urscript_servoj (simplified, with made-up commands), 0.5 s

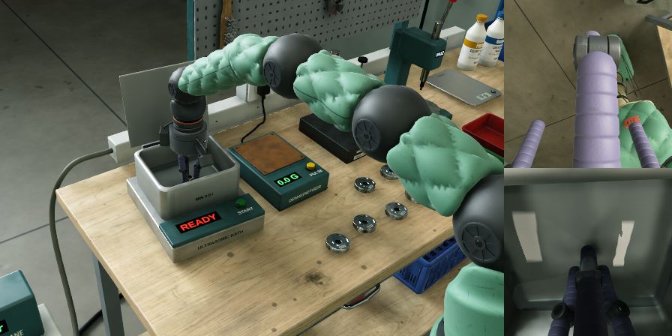R joints 88 57 0 48 -1 55 -23, 55 -863 89, 0 0 -100, -91 -42 0, 18. L joints -29 47 -10 76 -18 78 35, 569 -52 461, 0 0 -100, 0 -100 0, 102. Torso joints 448. Camera 571 -5 874, -51 -62 -60, -80 60 5
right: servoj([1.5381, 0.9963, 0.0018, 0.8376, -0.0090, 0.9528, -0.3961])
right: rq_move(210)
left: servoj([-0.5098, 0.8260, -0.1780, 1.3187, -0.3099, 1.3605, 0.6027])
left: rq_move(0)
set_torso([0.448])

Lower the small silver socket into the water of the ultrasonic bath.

right: servoj([1.5378, 1.0136, 0.0020, 0.8237, -0.0104, 0.9505, -0.3950])
right: rq_move(113)
left: servoj([-0.5103, 0.8269, -0.1781, 1.3178, -0.3100, 1.3610, 0.6030])
